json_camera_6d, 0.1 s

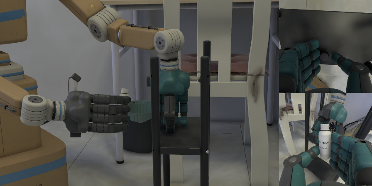R -62 62 1455, 92 4 38, 38 4 -93, 26, tips 0 -28 180, 43 24 182, 14 24 182, -14 24 182, -43 24 182. L 101 94 1514, 4 96 28, -9 28 -95, 34, tips 0 32 179, 43 -28 183, 14 -28 183, -14 -28 183, -43 -28 183. Camera 862, -3 -97 -25
{"right": {"position": [-0.062, 0.062, 1.455], "rotation": [0.057, -0.998, -0.023, 0.377, 0.043, -0.925], "gripper": 0.026, "thumb": [0.000, -0.028, 0.180], "index": [0.043, 0.024, 0.182], "middle": [0.014, 0.024, 0.182], "ring": [-0.014, 0.024, 0.182], "little": [-0.043, 0.024, 0.182]}, "left": {"position": [0.101, 0.094, 1.514], "rotation": [0.995, -0.010, -0.096, -0.089, 0.284, -0.955], "gripper": 0.034, "thumb": [0.000, 0.032, 0.179], "index": [0.043, -0.028, 0.183], "middle": [0.014, -0.028, 0.183], "ring": [-0.014, -0.028, 0.183], "little": [-0.043, -0.028, 0.183]}}

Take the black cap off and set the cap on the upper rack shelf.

{"right": {"position": [-0.062, 0.062, 1.455], "rotation": [0.057, -0.998, -0.023, 0.377, 0.043, -0.925], "gripper": 0.012, "thumb": [0.000, -0.005, 0.171], "index": [0.043, 0.009, 0.176], "middle": [0.014, 0.012, 0.178], "ring": [-0.014, 0.016, 0.180], "little": [-0.043, 0.015, 0.180]}, "left": {"position": [0.101, 0.085, 1.511], "rotation": [0.995, -0.010, -0.096, -0.089, 0.285, -0.954], "gripper": 0.044, "thumb": [0.000, 0.039, 0.180], "index": [0.043, -0.031, 0.183], "middle": [0.014, -0.031, 0.183], "ring": [-0.014, -0.031, 0.183], "little": [-0.043, -0.031, 0.183]}}
